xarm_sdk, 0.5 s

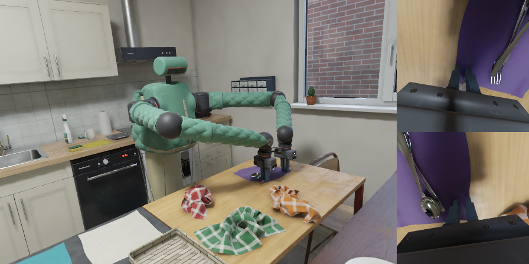R 740 102 143, 0 0 -100, 100 0 0, 14. L 749 269 143, 0 0 -100, -100 0 0, 14. Base. Camera 1498 -898 707, -77 60 -23, 63 78 -8
right.set_servo_cartesian([740.4, 102.0, 143.2, 179.7, -0.1, 90.0])
right.set_gripper_position(111)
left.set_servo_cartesian([748.9, 268.9, 143.2, -179.7, -0.3, -90.0])
left.set_gripper_position(110)
base.move(0.0, 0.0, 0.0)

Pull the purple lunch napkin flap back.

right.set_servo_cartesian([736.8, 101.6, 138.8, 180.0, 0.0, 90.0])
right.set_gripper_position(72)
left.set_servo_cartesian([744.9, 269.2, 139.6, -180.1, -0.5, -89.9])
left.set_gripper_position(63)
base.move(-0.1, 0.0, 0.0)
